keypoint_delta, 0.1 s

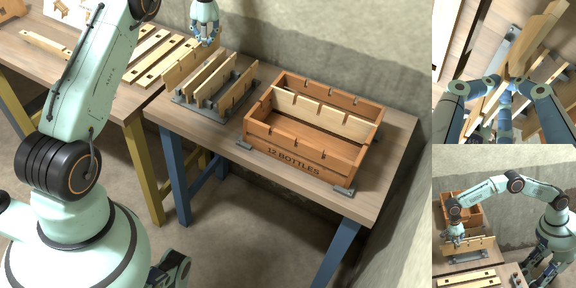R -54 687 1027, -5 100 -2, 83 3 -55, 2, tips 0 -13 146, 5 5 146, -5 5 145. Base. Camera 822, -2 76 65, 100 3 0

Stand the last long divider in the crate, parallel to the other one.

R504449494474499516526501485t500527482i470481471m530481472
